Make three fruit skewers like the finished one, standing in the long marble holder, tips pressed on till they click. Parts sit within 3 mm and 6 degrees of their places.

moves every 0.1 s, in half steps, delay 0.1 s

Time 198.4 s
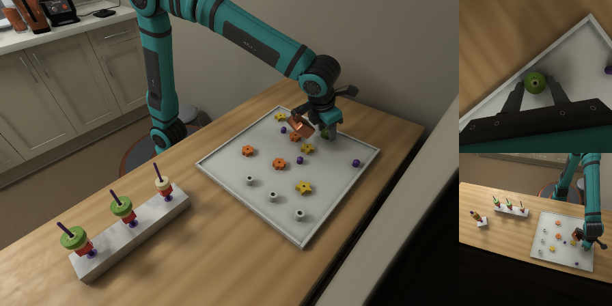C544 R568633405532594511533500405046

R497496501500500500497
hold
R498498499500500500497
hold
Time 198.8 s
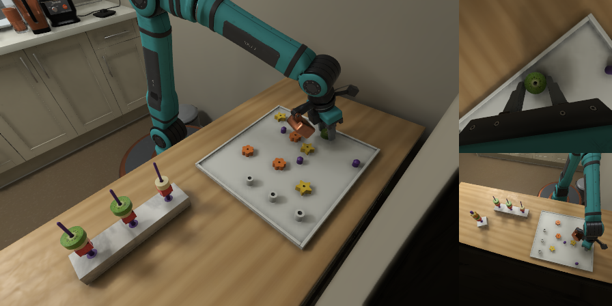C544 R568632406532594511533500405041

R498498499500500500497
hold
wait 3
R498500499501500498497
hold
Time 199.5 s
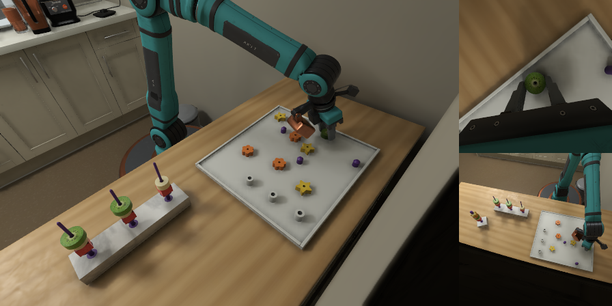C544 R568632405532594511533500406040

hold
hold
R491486497
R477470492500502500500
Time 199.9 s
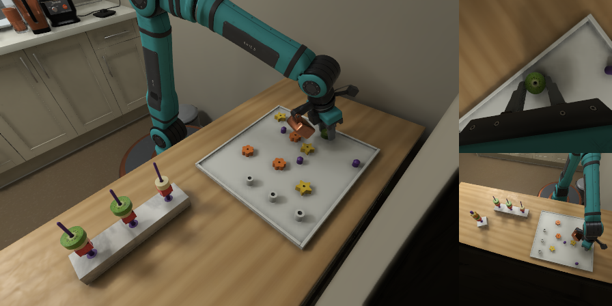C544 R568632405533594511533500406039

R454454480500506500500
R428444469500514500500
R403440457500520500500
R386440450500526500500
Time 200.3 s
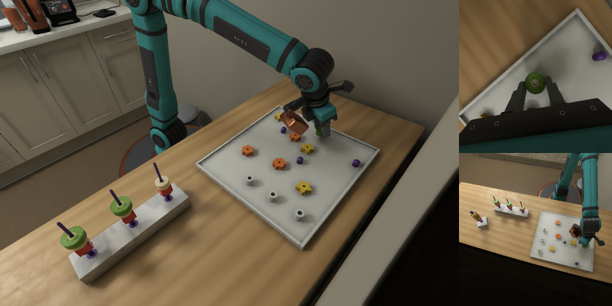C544 R558625401533594509527500404039

R374444444499532502500
R370446440500536502500
R369450440500538502500
R369452442500540500500
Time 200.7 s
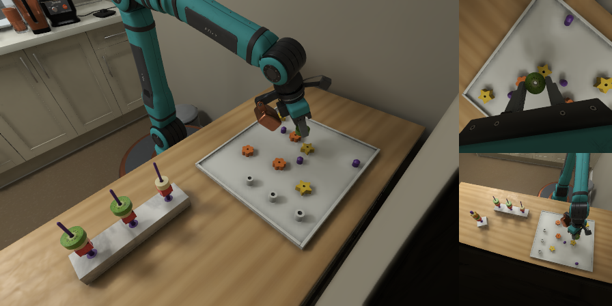C544 R538616391534594503508500400039

R368452441498540500500
R367454441498542500500
R366454440498542502500
R368454440500544502500
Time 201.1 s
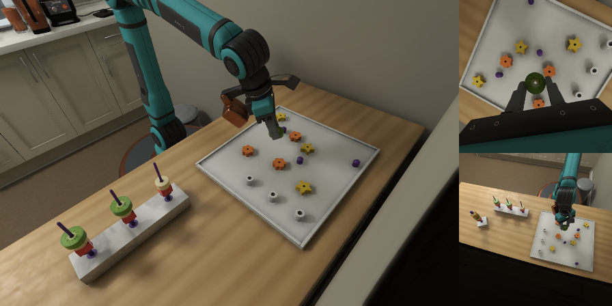C544 R516608381535594495485500401039

R367454440500544502500
R368454441498542502500
R366454440499540502500
R367454441499540503500
